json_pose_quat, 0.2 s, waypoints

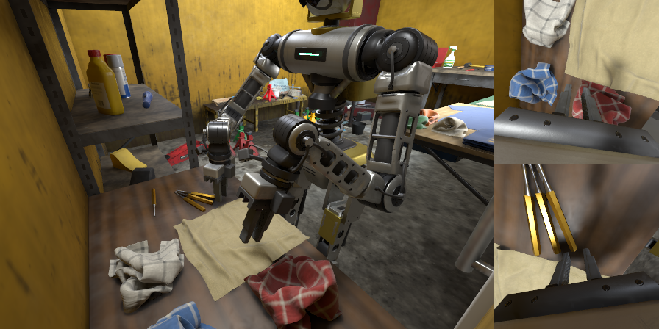R 384 -57 840, 4 0 -100, -83 -56 -4, 25. L 449 228 938, 41 -4 -91, -91 -3 -40, 20. Base. Camera 628 517 1269, -46 -76 -46, -85 52 -2
{"right": {"position": [0.384, -0.057, 0.840], "rotation": [0.011, -0.882, 0.470, -0.019], "gripper": 0.025}, "left": {"position": [0.449, 0.228, 0.938], "rotation": [0.129, -0.700, 0.683, -0.165], "gripper": 0.020}, "base": [0.000, 0.000, 0.000]}

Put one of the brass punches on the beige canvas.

{"right": {"position": [0.386, -0.062, 0.836], "rotation": [0.008, -0.884, 0.467, -0.014]}}
